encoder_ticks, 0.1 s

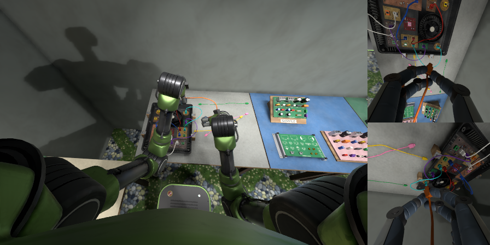R joints -22 -3 141 -29 -96 -102, 480 -91 223, 46 39 -79, -56 82 8, 0, tips 0 -11 147, 12 10 144, -12 -2 137. L joints -24 22 128 -14 -98 -160, 547 34 301, 22 -16 -96, 97 4 22, 0, tips 0 9 147, 12 -11 143, -12 1 138. Torso joints 611. Base. Camera 101 4 802, 52 3 -85, 6 -100 0
1801,2011,3656,1721,961,892,0,0,-11,147,12,10,144,-12,-2,137,1774,2303,3508,1890,931,226,0,0,9,147,12,-11,143,-12,1,138,611,0,0,2048

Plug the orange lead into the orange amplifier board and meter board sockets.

1687,2000,3678,1736,994,926,0,0,9,137,12,-15,130,-12,-5,136,1884,2245,3585,1975,889,284,0,0,-12,136,12,12,131,-12,5,136,611,0,0,2048
